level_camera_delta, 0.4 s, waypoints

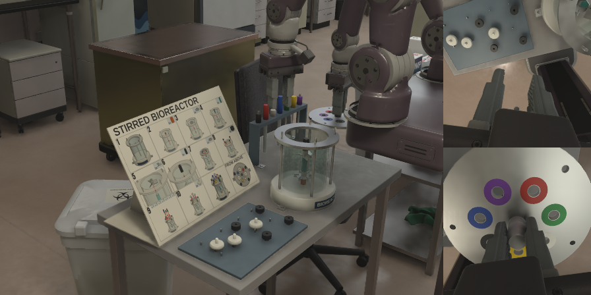R 368 586 1651, 0 100 0, 53 0 85, 21. L 143 442 1301, 0 100 0, 92 0 40, 30. Base. Camera 782, 0 40 92, 100 0 0

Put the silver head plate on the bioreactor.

R462431436500524501479 L500500498500500500500 B500500500
